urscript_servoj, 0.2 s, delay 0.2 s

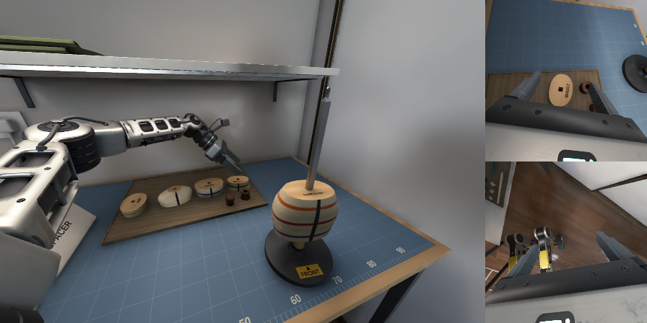R joints 150 85 -124 129 -70 107 -135, 287 -337 860, 0 0 -100, 0 -100 0, 110. L joints 112 57 -116 68 -37 60 -61, 586 313 852, 38 -61 -70, -85 -53 0, 92. Torso joints 196. Base. Head 28 24. Camera 122 44 1104, 81 43 -41, 47 -88 0
servoj([2.6110, 1.4882, -2.1680, 2.2487, -1.2281, 1.8622, -2.3553]) # right
rq_move(0) # right
servoj([1.9464, 0.9903, -2.0244, 1.1860, -0.6528, 1.0536, -1.0663]) # left
rq_move(41) # left
set_torso([0.196])
set_base([0.000, 0.000, 0.0000])
set_head([0.4891, 0.4174])

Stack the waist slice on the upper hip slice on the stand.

servoj([1.9050, 0.9826, -2.0153, 1.1642, -0.6451, 1.0346, -1.0964]) # left
set_base([0.000, 0.000, 0.0001])
set_head([0.4896, 0.4193])
